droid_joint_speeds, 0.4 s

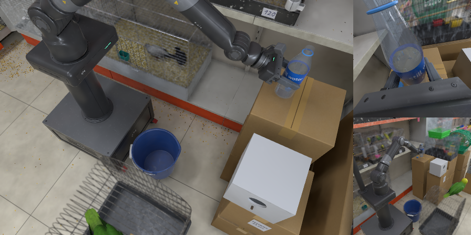R joints -9 50 1 78 0 -16 0, 932 147 946, 92 15 -37, 16 -99 -1, 58. Camera 837 -477 1579, -25 44 -86, 89 46 -2

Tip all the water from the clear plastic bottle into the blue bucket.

[0.15, -0.36, -0.03, 0.71, -0.02, -0.32, 0.04, 0.53]
